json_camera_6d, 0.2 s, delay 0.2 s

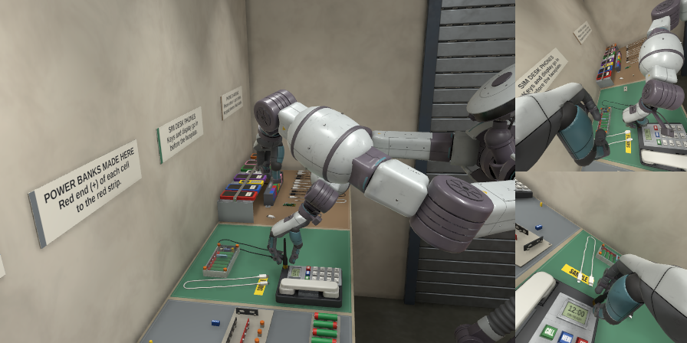R 94 289 1373, 5 94 33, -96 -4 26, 20, tips 21 38 153, 33 79 154, 9 78 155. L 37 28 1166, 4 95 31, 31 28 -91, 10, tips 24 -37 133, 26 -80 136, 9 -55 93. Base. Camera 773, -4 -95 -31
{"right": {"position": [0.094, 0.289, 1.373], "rotation": [-0.262, 0.330, -0.907, -0.964, -0.040, 0.264], "gripper": 0.020, "thumb": [0.021, 0.038, 0.153], "index": [0.033, 0.079, 0.154], "middle": [0.009, 0.078, 0.155]}, "left": {"position": [0.037, 0.028, 1.166], "rotation": [0.948, -0.136, 0.287, 0.315, 0.283, -0.906], "gripper": 0.010, "thumb": [0.024, -0.037, 0.133], "index": [0.026, -0.080, 0.136], "middle": [0.009, -0.055, 0.093]}, "base": [0.000, 0.000, 0.000]}

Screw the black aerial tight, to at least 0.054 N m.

{"right": {"position": [0.095, 0.287, 1.375], "rotation": [0.437, 0.267, -0.859, -0.898, 0.180, -0.401], "gripper": 0.020, "thumb": [0.022, 0.038, 0.153], "index": [0.033, 0.079, 0.154], "middle": [0.009, 0.078, 0.155]}, "left": {"position": [0.038, 0.027, 1.167], "rotation": [0.948, -0.135, 0.287, 0.314, 0.282, -0.907], "gripper": 0.010, "thumb": [0.024, -0.037, 0.133], "index": [0.026, -0.080, 0.135], "middle": [0.009, -0.054, 0.092]}, "base": [0.000, 0.000, 0.000]}
